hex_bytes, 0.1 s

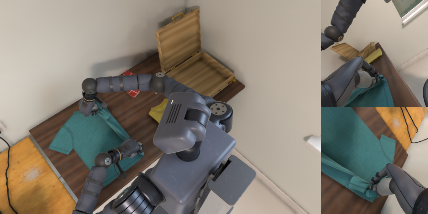R -287 1189 788, 25 87 43, -67 48 -56, 0, tips 15 39 125, 22 51 126, 6 50 125, -12 47 122, -28 49 110. L -57 1223 583, 33 90 29, -67 44 -60, 0, tips 16 -40 125, 22 -53 126, 7 -52 127, -13 -47 122, -27 -49 109. Base. Camera 1266, 3 82 57, 100 -4 0

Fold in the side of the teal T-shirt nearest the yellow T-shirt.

80986380485A7E17F5FFF8008008008008008008008008008008008008008008008038257F685880B7FBFFF800800800800800800800800800800800800800800800800800800
